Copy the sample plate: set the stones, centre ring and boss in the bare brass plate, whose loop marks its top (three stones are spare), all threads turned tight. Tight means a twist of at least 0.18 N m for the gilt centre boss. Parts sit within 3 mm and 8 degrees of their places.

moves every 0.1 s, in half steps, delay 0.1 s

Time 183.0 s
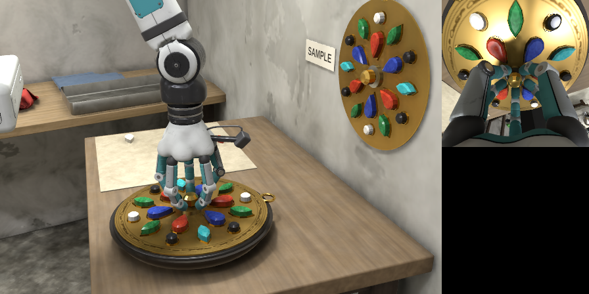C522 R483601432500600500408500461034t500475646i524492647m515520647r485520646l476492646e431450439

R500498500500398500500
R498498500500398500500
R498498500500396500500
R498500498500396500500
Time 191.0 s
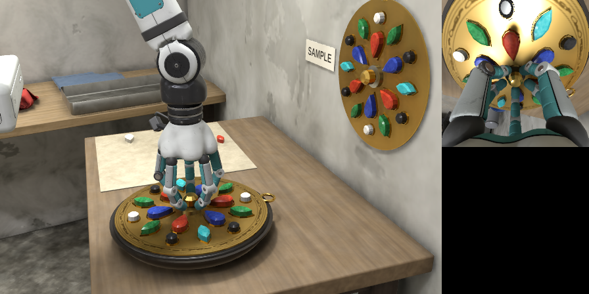C522 R483601432500600500597500476035t500475647i524492647m515521647r485520647l476492647e431450439

R498498500500398500500
R498498500500398500500
R498500498500398500500
R498500498500398500500
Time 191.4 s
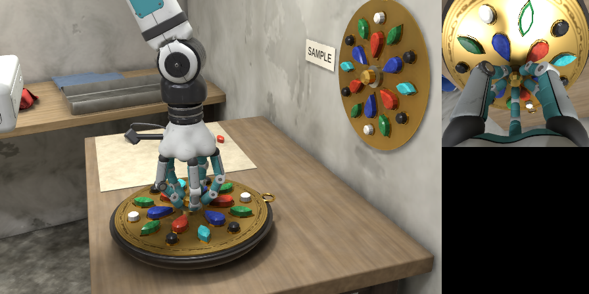C522 R483601432500600500580500560035t500475647i524492647m515521647r485520647l476492647e431450439

R498498500500398500500
R498498500500396500500
R498498500500396500500
R498498500500398500500
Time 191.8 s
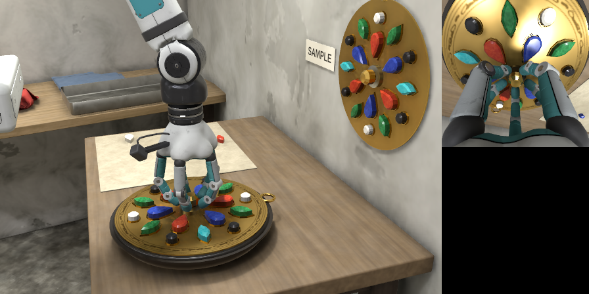C522 R483601432500600500522500597035t500475647i524492647m515521647r485520647l476492647e432450439

R498498500500398498500t500503500i497501500m498498500r502498500l503501500
R498498500500398498500t500505500i495501500m497496500r503496500l505502500
R498498498500398500500t500506500m497496500r503496500
R500498498500398500500t500506500i495501500m497495500r503496500l505502500
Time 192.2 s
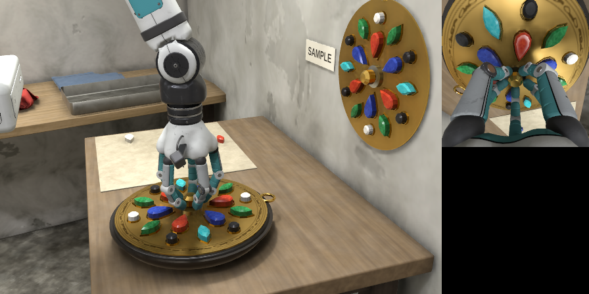C522 R483601432500600500438500579028t500478647i521493647m513519647r487518647l479493647e431450439

R498500500500408500500t500501500i495502500m497495500r503496500l505502500
R498500500500446500500i499500500m500499500r501500500l503501500
R498498500500492500500t500506497i494502496m496494496r504494496l506503496
R498500498500546500500t500511495i489504493m493489493r508490493l511505493
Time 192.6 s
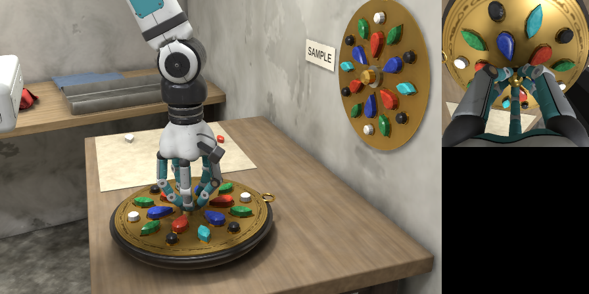C522 R483600432500600500407500537025t500480647i519493648m512517648r487517648l481493648e432450439

R498500498500586500500t500513494i484506491m490486491r510486491l515506491
R498498500500602500500t500511494l515505491
R498498500500604500500i486506492m490486491r509486491
R498498500500602500500l514504492
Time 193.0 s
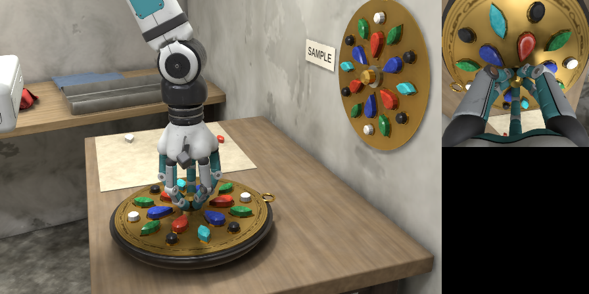C522 R483601432500600500439500580022t500482647i518493646m512516647r489516647l483494646e432450439

R498496500500602500500
R498496500500602500500
R498498500500602500500
R498496500500604500500
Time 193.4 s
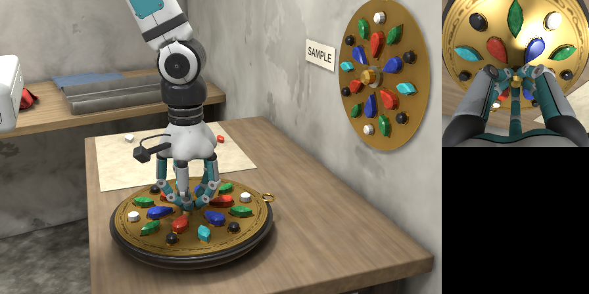C522 R483601432500600500524500597022t500482646i518493646m512516647r489516647l483494646e432450439

R500496500500604500500
R500498500500602500500
R500496500500602498500
R500496500500604498500
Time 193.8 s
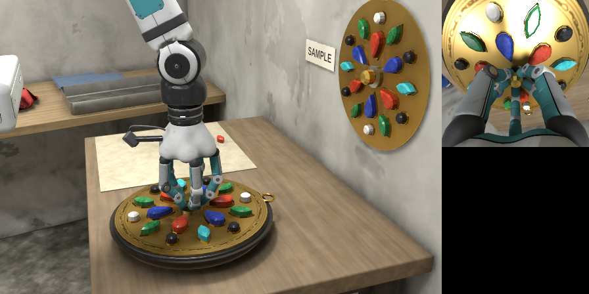C522 R483601432500600500586500551022t500482646i518493646m512516647r489516646l483494646e432450439

R500496500500604500500
R500496500500602500500i486508492m490487491r508487492
R500496500500602498500
R500496498500604498500
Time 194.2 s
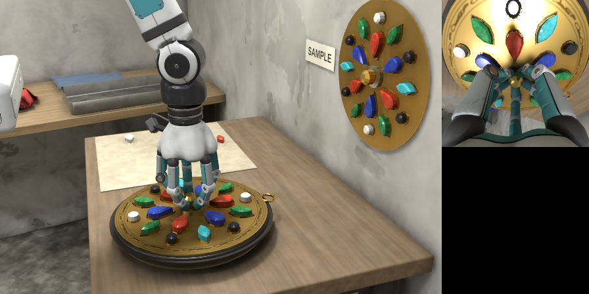C522 R483601432500600500599500484022t500482647i518493646m511516647r489516646l483493646e432450439

R500496498500604500500
R500496498500602500500
R500496498500602498500
R500496498500602498500
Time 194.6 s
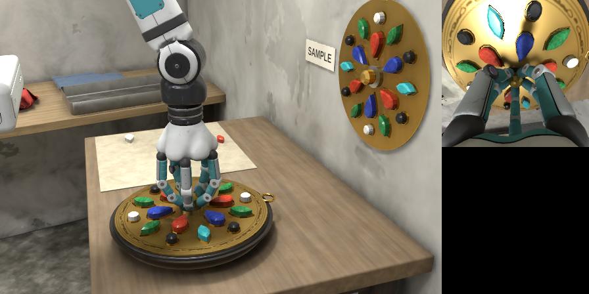C522 R483601432500600500550500413022t500482647i518494646m511516647r488516646l483493646e432450439

R500496498500602500500
R500496498500604500500t500512494l513506493
R500496498500604498500
R500496498500602498500
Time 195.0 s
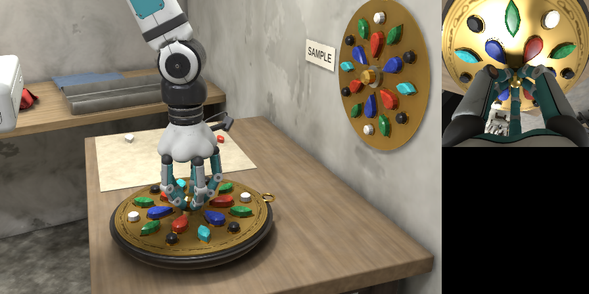C522 R483601432500600500473500404022t500482646i518494646m511516647r488516647l482493647e432450439

R498496496500602500500
R498496498500604500500t500510495i489506494m493489493r508489493l512505493
R498496498500604500500t500504498i495502498m497495498r503495498l505502498
R498496498500602500500t500499500i500499500m501500500r500499500l500499500
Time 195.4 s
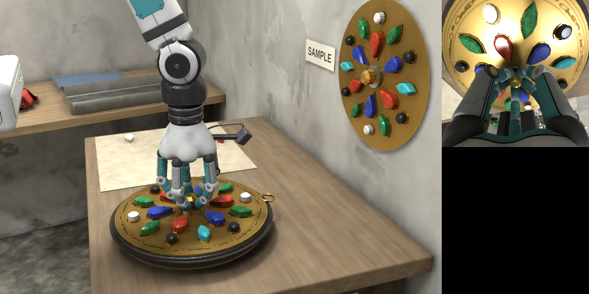C522 R483601432500600500412500452023t500482647i518494646m511517647r488516647l482494647e432450439

R498496498500570500500r499500500l499500500
R498498498500528500500i501500499m500501499r500500499
Rt500499499m500501499r500500499l500500499
R498498500t500498499i503500499m501502499r499501499l499499499
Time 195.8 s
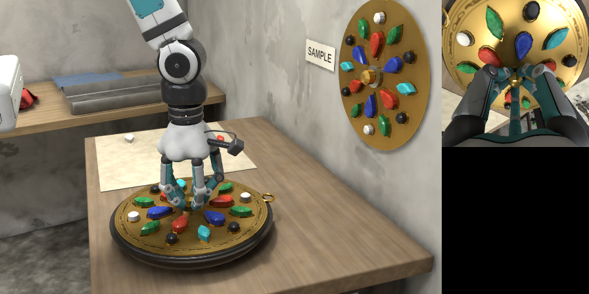C522 R483601432500600500400500493026t500480647i519493646m512518647r487518647l480493647e432450439

Rt500494499i505499500m503504500r497504499l495498499
Rt500495500m503503500
R498500500500490500500r499502500l497500500
R498500500500452500500
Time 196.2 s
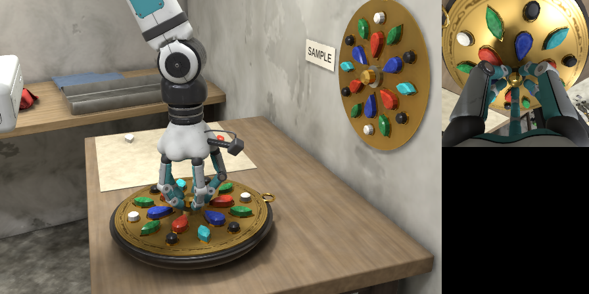C522 R483601432500600500400500491035t500475646i523492646m514521646r484521646l476492646e432450439

R498500500500414500500
R498498500500400500500
R498498498500398500500m500499500
R498498498500398500500
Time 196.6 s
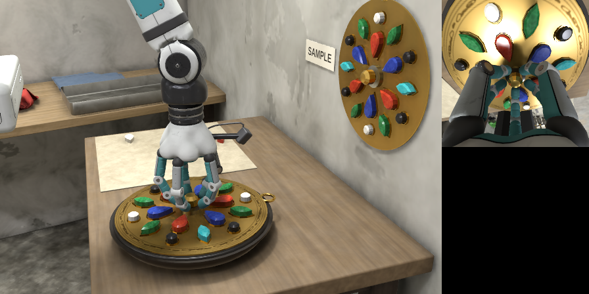C522 R483601432500600500419500441036t500474646i524492646m515521646r485521646l476492646e432450439

R498500500500398500500
R498498500500396500500
R498498500500396500500
R498498498502398500500
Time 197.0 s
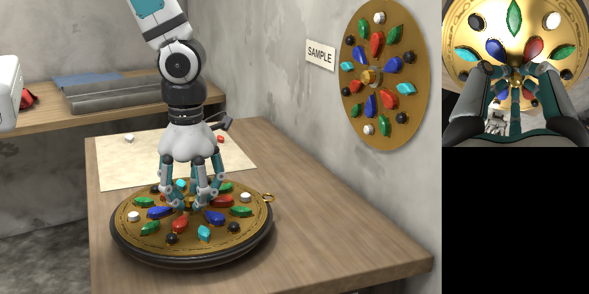C522 R483601432500600499486499401035t500474646i524492646m515520646r485521646l476492646e432450439

R498500498502398500500
R498498500500398500500
R498498500500398500500
R498498500500398500500
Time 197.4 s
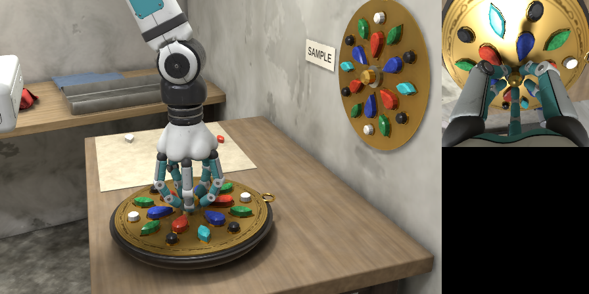C522 R483601432500600500568500427035t500474646i524492646m515520646r485521646l476492646e432450439

R498498498500398500500
R498498500500396500500
R500498500500396500500
R500500500500398500500
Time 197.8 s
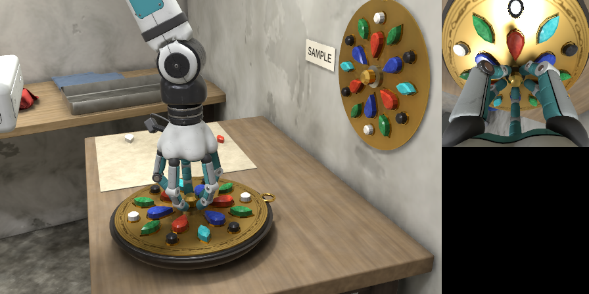C522 R483601432500600500600500497035t500474646i524492646m515520646r485521646l476492646e432450439

R498500500500398500500
R498498500500398498500
R498498498500398498500
R498498498500398500500
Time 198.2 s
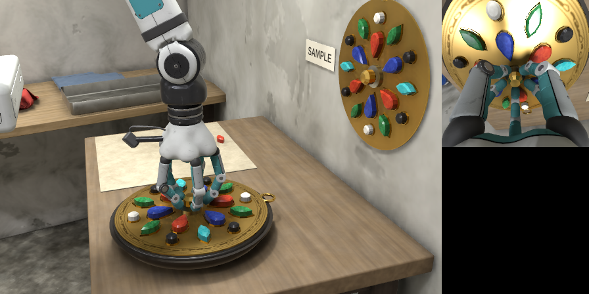C522 R483601432500600500579500562035t500474646i524492646m515520646r485521646l476492646e432450439

R498498500500396500500
R498498500498396500500
R498498500498398500500
R498498500500398500500t500501500r501499500l501500500
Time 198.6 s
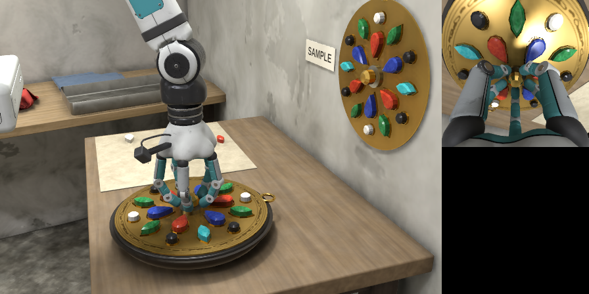C522 R483601432500600500501500600035t500474646i524492646m515520646r485521646l476492646e432450439

R498500498500398500500t500504500i496501500m497497500r503496500l504501500
R498500498500398500500
R498498500500398500500t500504500m497497500r503496500l504501500
R498498500500398500500t500504500i496502500m498496500r503496500l504501500
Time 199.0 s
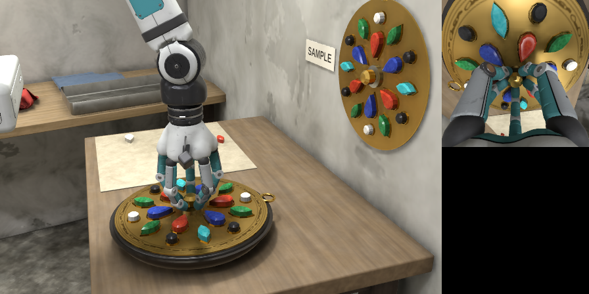C522 R483601432500600500430500571028t500478646i521493646m513518646r487518647l479493646e432450439

R498498500500428500500t500504500i496502500m498496500r503496500l504502500
Rt500499500i496502500m499498500r500500499l505502500
R498498498500526500500t500503498i496501497m497496497r504495496l505502497
R498500498500574500500t500507496i490502494m494491494r507490494l510504494
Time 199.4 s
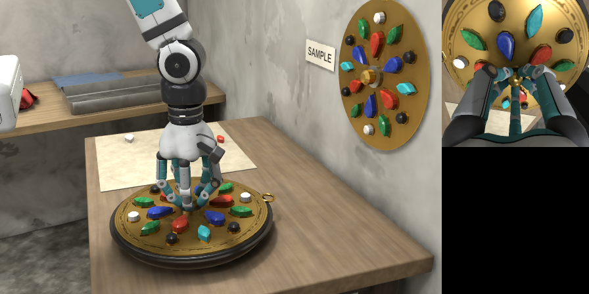C522 R483601432500600500408500539025t500479647i520494647m512517647r488517647l481493648e432450439

R498500500500598498500t500511494i486504491m491488491r510486491l515505490
R500498500500602498500t500510495m491489492
R500496498500602500500r508487492l514504492
R500496498500604500500m491490493
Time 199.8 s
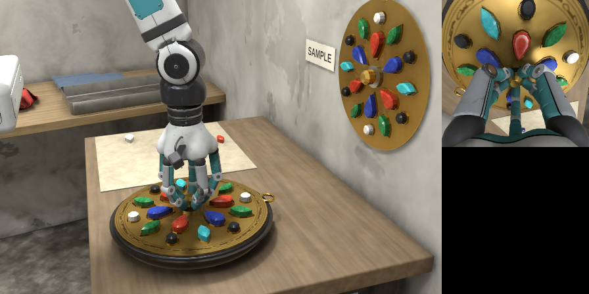C522 R483601432500600500458500591022t500481646i518494646m512515646r489516646l482494646e432450439

R498496498500604500500i487504493
R498496498500602500500
R498496498500602500500
R498496500500602498500
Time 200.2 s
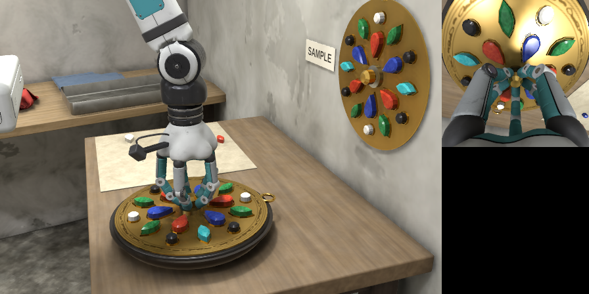C522 R483601432500600500535500594022t500481646i518494646m512515646r489516646l482494646e432450439

R498496500500604498500
R500496498502604500500m490490493r507486492l514503492
R500496498502602500500
R498496498500602500500
